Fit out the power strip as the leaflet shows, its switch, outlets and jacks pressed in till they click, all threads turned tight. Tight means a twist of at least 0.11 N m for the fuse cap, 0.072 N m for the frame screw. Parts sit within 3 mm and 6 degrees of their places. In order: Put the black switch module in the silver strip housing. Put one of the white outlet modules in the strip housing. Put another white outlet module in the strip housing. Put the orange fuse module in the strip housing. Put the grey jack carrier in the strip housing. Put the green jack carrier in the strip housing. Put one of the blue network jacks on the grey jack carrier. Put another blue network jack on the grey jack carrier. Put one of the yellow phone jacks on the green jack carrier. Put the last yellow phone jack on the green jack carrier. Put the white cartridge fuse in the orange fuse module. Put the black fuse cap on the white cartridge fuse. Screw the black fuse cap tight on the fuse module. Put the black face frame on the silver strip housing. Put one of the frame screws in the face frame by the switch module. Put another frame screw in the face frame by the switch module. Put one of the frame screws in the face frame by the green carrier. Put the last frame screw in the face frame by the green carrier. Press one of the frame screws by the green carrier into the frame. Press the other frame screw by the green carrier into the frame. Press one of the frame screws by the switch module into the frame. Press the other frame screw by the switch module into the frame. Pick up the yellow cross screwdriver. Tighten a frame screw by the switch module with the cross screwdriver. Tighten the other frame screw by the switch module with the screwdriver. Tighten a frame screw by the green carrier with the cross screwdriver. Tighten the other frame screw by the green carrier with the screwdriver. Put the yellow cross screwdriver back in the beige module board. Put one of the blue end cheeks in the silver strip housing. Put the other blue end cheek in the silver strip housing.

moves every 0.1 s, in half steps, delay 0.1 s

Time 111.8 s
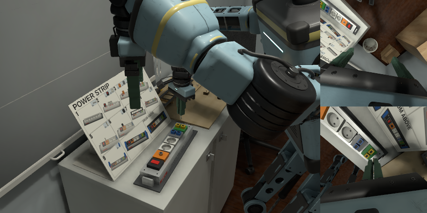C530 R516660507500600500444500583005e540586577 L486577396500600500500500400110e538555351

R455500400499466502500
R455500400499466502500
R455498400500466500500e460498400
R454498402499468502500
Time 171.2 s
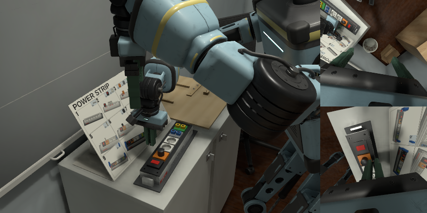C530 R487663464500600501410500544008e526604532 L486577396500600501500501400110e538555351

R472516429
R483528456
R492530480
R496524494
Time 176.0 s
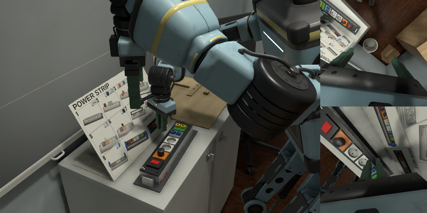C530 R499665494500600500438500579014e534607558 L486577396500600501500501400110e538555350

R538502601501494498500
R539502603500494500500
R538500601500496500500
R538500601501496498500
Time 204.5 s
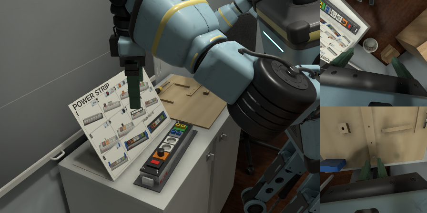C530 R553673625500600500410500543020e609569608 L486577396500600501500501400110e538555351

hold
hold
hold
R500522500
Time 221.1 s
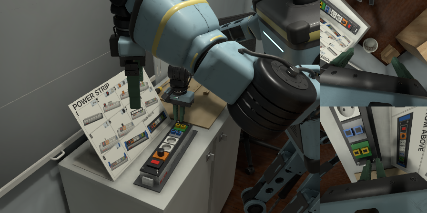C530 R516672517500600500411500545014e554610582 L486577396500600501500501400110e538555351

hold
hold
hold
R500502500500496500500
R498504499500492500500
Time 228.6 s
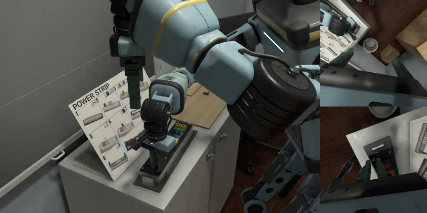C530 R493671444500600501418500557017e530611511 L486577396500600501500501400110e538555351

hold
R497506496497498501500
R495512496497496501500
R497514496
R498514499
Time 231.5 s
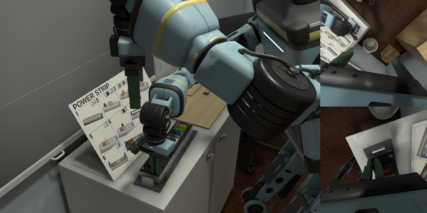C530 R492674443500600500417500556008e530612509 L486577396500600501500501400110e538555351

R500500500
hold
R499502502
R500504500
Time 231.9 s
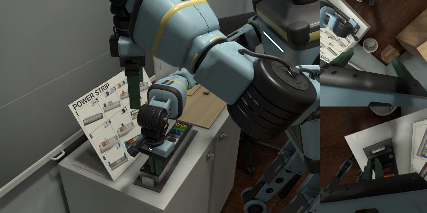C530 R492674443503600504417500556008e531611506 L486577396500600501500501400110e538555351

R500506500
R500506500
hold
hold
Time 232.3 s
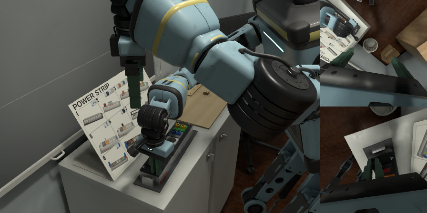C530 R492675443503600504417500556009e531611506 L486577396500600501500501400110e538555351

hold
R500504500500512500500
R499504502500526500500
R499502502500532500500
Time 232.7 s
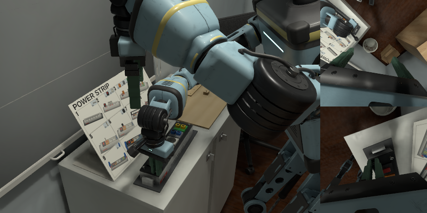C530 R492675443503600504419500559008e531611505 L486577396500600501500501400110e538555351

R499502502500530500500
R499502502500520500500
R499500502500508500505
hold
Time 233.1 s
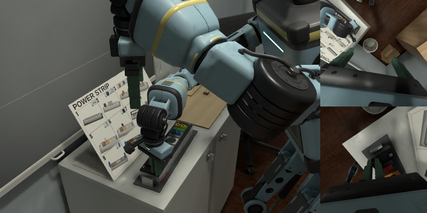C530 R492675443503600503432500574008e531612506 L486577396500600501500501400110e538555351

R500500500
hold
R500498500500502500500
R495486502499512502500
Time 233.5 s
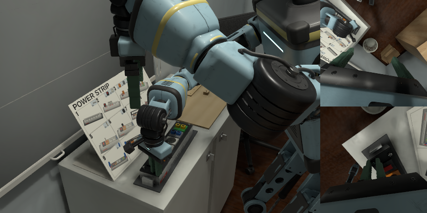C530 R492675443503600503433500574013e531612506 L486577396500600501500501400110e538555351

R488476505499524502500
R474482512498532504500
R464494520498534504500
R464500520498530504500
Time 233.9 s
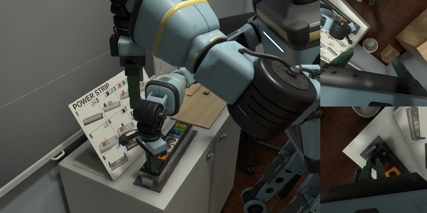C530 R488671445502600502448499586013e530611507 L486577396500600501500501400110e538555351

R467500517498526504503
R477500511499516502500
R488500507500510500500
R495500502
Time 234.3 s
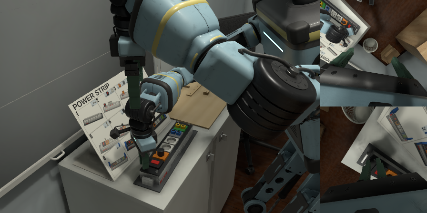C530 R482671449500600501463500593016e530609508 L486577396500600501500501400110e538555351

R497500501499502502500
hold
hold
hold
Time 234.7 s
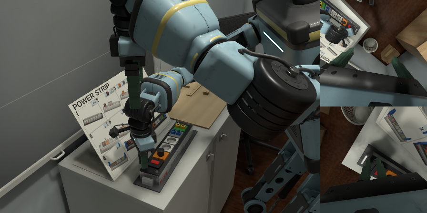C530 R481671449500600500465500594016e529609508 L486577396500600501500501400110e538555351

R500504500501488498503
R502506501501476498505
R502504501500474500500
R502506501498478499500
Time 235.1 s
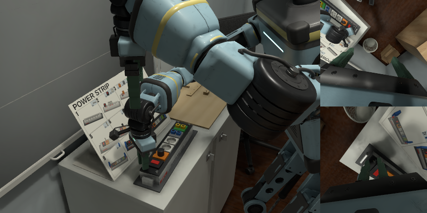C530 R482672449500600501455500589021e529609508 L486577396500600501500501400110e538555351

R501512498498486499500
R500516500
hold
R502502501
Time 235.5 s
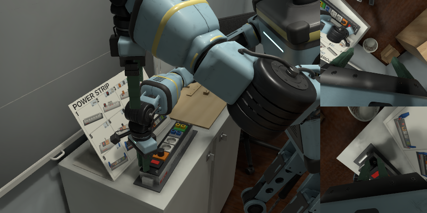C530 R482674449501600500447501585021e530610508 L486577396500600501500501400110e538555351

R501500498500500500497
R500500500
R500498500500500500497
hold
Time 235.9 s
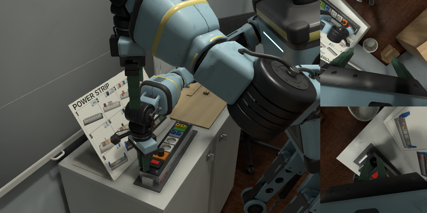C530 R482674449501600500447500585015e530610507 L486577396500600501500501400110e538555351

hold
R500500500500500500497
hold
R500500500500500500497
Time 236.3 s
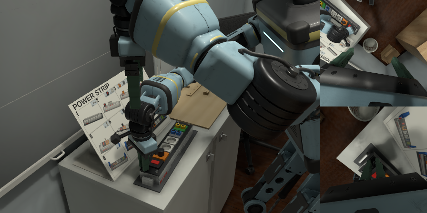C530 R482674449501600500447500585012e530610508 L486577396500600501500501400110e538555351

hold
R500498500500500500497
hold
hold
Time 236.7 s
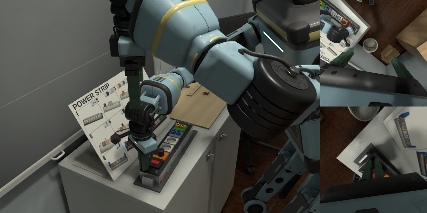C530 R482674449501600500447500585008e530610508 L486577396500600501500501400110e538555351

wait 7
R498500499
hold
R498500499
R496500498
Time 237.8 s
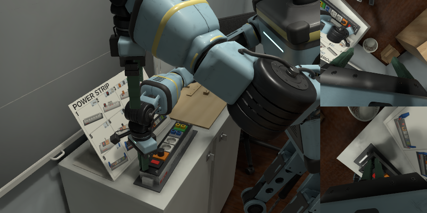C530 R482674449501600500447501585008e530610507 L486577396500600501500501400110e538555351

hold
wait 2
R498500499
hold
hold
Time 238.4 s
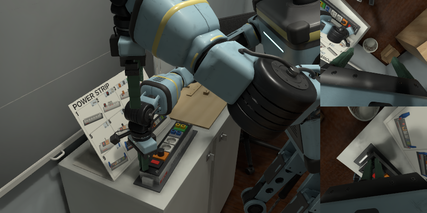C530 R482674449501600500447501585008e530610507 L486577396500600501500501400110e538555351

hold
hold
hold
hold
hold
R498502499
R498504499
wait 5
R498504499499512502500
R498504499499524502500
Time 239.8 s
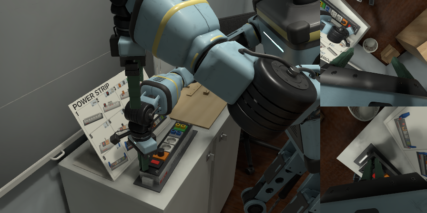C530 R482674449501600500447501585008e530610507 L486577396500600501500501400110e538555351

R498504499500528500500
R498504499500526500500
R498504499500516500500
hold
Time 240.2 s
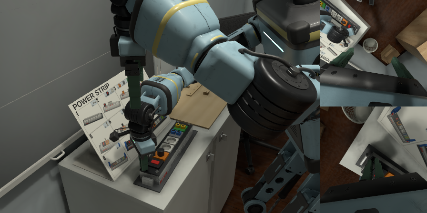C530 R482674449501600500464500593008e530610507 L486577396500600501500501400110e538555351

hold
R498502499
R498500499499500502506
hold
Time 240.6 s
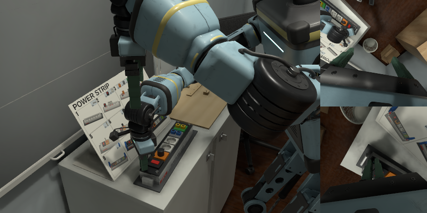C530 R482674449501600500466500594009e530610507 L486577396500600501500501400110e538555351

R498496499
R500474500
R501452498
R500446500e493486510
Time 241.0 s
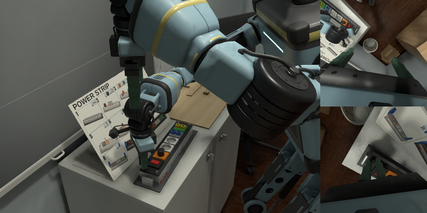C530 R481670449500600500466500594014e529609508 L486577396500600501500501400110e538555351

R499452502502500501500e494490508
R499472502e496492505
R500490500
hold
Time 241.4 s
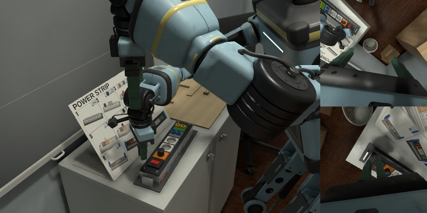C530 R481662449499600500466500594014e528607510 L486577396500600501500501400110e538555351

hold
hold
B500500495
B499499481
B498498463
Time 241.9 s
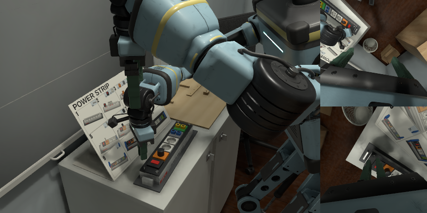C530 R481662449500600500466500594014e528607510 L485577397500600501500501400110e537555351

B498498449
B498498444
B498498448
B499498462
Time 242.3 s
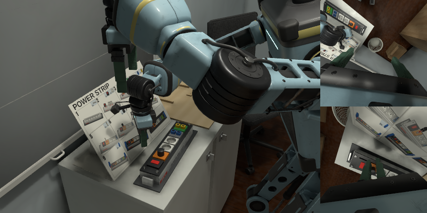C530 R482662469500600500480500598014e536607522 L478577416500600501486501401110e524555363

B500499481
hold
hold
hold
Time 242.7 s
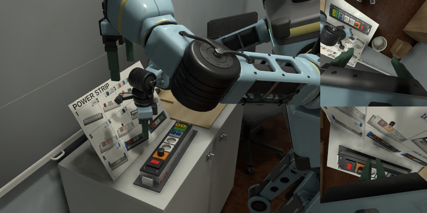C530 R483662479500600500487500599014e541607528 L476577427500600500479500402110e517555371

hold
hold
R507494523500496500500
R517486548500490500504
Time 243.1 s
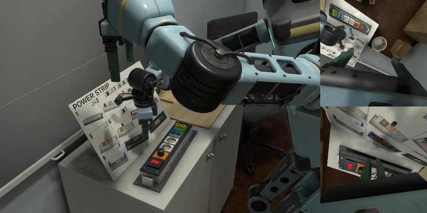C530 R483662478500600500487500599014e541607528 L476577426500600500479501402110e517555370

R524480574500484500500
R530476590502482501503
R532474598502480501500
R532474598500478500503
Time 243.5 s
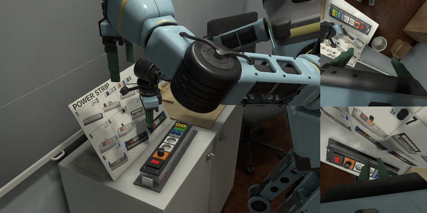C530 R488658493499600501476499597021e544608545 L476577426500600501479501402110e517555370

R531474597501480498500
R530474599503480499503
R529478601502478501500
R526482602502478501503
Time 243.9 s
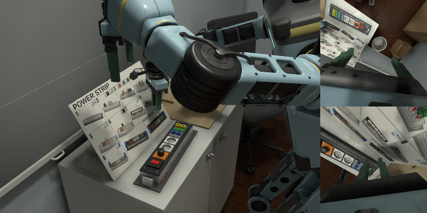C530 R495652515498600502461498592027e551606566 L476577426500600501479501402110e517555370

R521488604503480499500
R518490604503480499503
R513494606502478501500
R511500605500478500500
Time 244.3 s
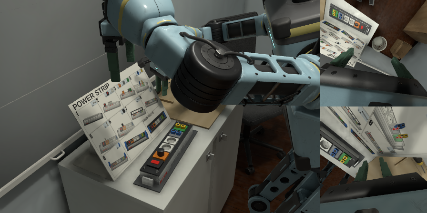C530 R500649537497600503447496585033e562602582 L476577426500600501479501402110e517555370

R508506606503480499500
R504510606503480499505
R499514606502478501500
R497516603502480501503
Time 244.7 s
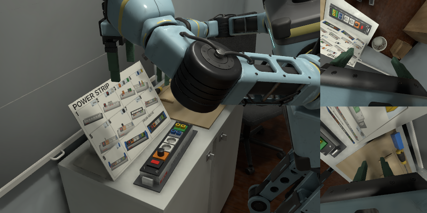C530 R501649561496600503434495575038e572599592 L476577426500600501479501402110e517555370

R494520604502480501500
R494520604502480501503
R494520604502480501500
R493524601502480501500
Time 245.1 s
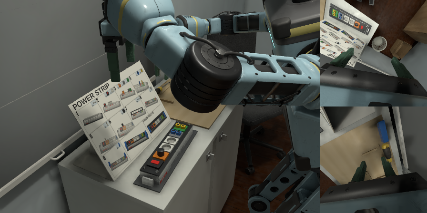C530 R500653584495600503423494563044e578597596 L476577426500600501479501402110e517555370

R493536588502482501500
R494548568502486501500
R495550538502492501500
R497542512502496501503
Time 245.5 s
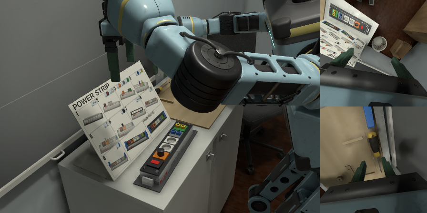C530 R499661603494600503415494553044e578598596 L476577426500600500479501402110e517555370

R497528501
R498516499
R500508500
hold
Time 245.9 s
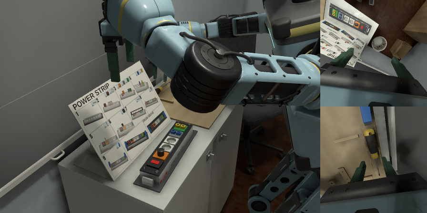C530 R498668605494600503414493551047e576601594 L476577426500600501479501402110e517555370

R498502499
hold
R500500500
hold
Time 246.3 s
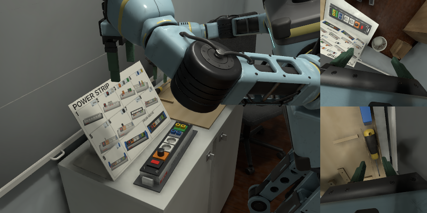C530 R498668605494600504414493551047e576601594 L476577426500600501479501402110e517555370

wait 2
R496524500
R493546501
R494552499
R495546502
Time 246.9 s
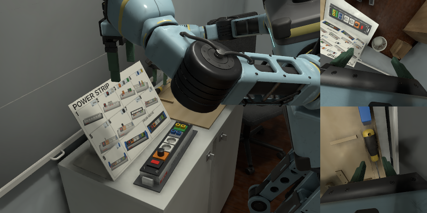C530 R497673605494600503415493551047e575603592 L476577426500600500479501402110e517555370

R496540500
R497534501
R500520500
R500506500
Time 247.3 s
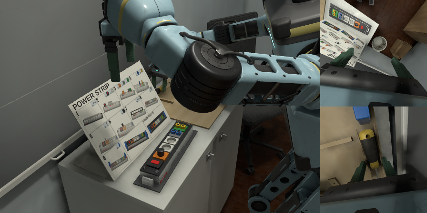C530 R496682605494600503415493551047e572607588 L476577426500600500479501402110e517555370

hold
R500500500500500500460
R500500500500500500460
R500500500500500500463
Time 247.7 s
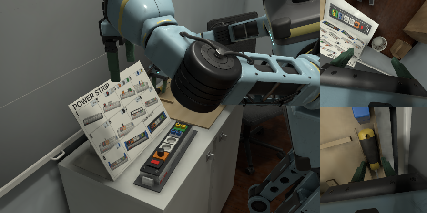C530 R496683605494600504415493551037e572607588 L476577426500600501479501402110e517555370

hold
R500496500
R501474498495500502500
R502448492491498505500 L501502503500498500495
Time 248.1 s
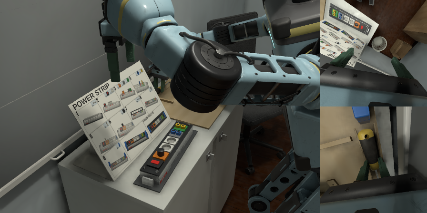C530 R496682605494600503414493551027e572607588 L476577426500600500479501402110e517555370

R503432470486498506500 L512510517503488495500e501494503
R507428445483498507500 L519522534506476487493e499492506
R508432424480498508500 L524528543507470486500e501486507
R511442410480498508500 L525532545506466483494e500486509
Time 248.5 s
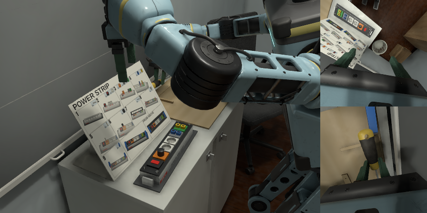C530 R497668597488599493414494551027e578602594 L478580431506600504492504400099e517554371

R506440405480500508500 L526524548508466484500e497496510
R511450403481500506500 L524532547508466484494e493510510
R508444402480498510500 L524528547508468484500e494512508
R509448400480498510500 L525530545508468484495
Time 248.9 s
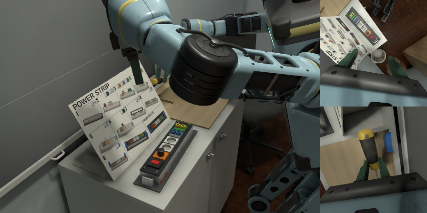C530 R499655576482596479414495551027e584600598 L484586442516598512518509402087e516553373

R509452400480498508500 L524530547508468484500
R510454398480498508500 L524528547508466484494
R510460398480498508500 L524530547508466484500
R510464393478498509500 L524530547508466484494
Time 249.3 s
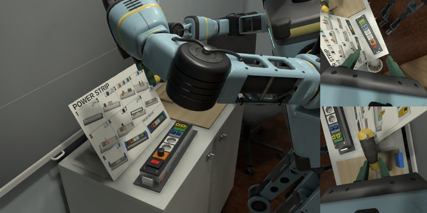C530 R502645554476591465414496550027e586601599 L489593452524595522543510410076e515557375

R510470392477498511500 L524528547508468484500
R511474390477498511500 L521528548508468484494
R511478390477498511500 L521530548508466484500
R512484393478498509500 L522528546508466484494
